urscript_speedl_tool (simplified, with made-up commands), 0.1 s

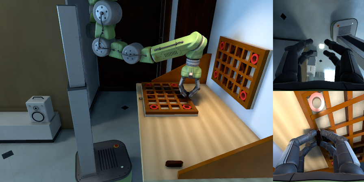R 267 387 800, 0 100 0, -96 0 29, 7, tips 19 -11 146, 18 12 147, -18 11 146, -18 -12 146. L -221 388 1640, 1 100 0, 11 0 -99, 30, tips 18 23 147, 18 -23 147, -18 -23 147, -18 23 147. Base. Camera 445, 1 43 90, 100 -1 0

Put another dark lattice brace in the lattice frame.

right: speedl(in_tool([0.085, 0.082, 0.002, 0.03, -0.01, 0.65]), a=5)
right: rq_move(255)
right: set_thumb([0.000, 0.000, 0.000])
right: set_index([0.000, 0.000, 0.000])
right: set_middle([0.000, 0.000, 0.000])
right: set_ring([0.000, 0.000, 0.000])
left: speedl(in_tool([0.000, 0.000, 0.000, 0.00, 0.00, 0.00]), a=5)
left: rq_move(195)
left: set_thumb([0.000, 0.000, 0.000])
left: set_index([0.000, 0.000, 0.000])
left: set_middle([0.000, 0.000, 0.000])
left: set_ring([0.000, 0.000, 0.000])
set_base([0.000, 0.000, 0.00])
